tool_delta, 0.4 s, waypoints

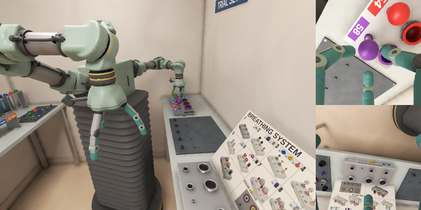R -135 246 383, 0 100 0, 31 0 95, 142, tips 0 -82 147, 71 41 147, -71 41 147. L 144 446 1197, 0 100 1, 32 -1 95, 46, tips 0 31 146, 27 -15 146, -27 -15 147. Base. Camera 583, -2 39 92, 100 5 0

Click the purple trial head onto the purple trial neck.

R500500500 L500500500500500500491t500496501i496502500m505503500 B500500500
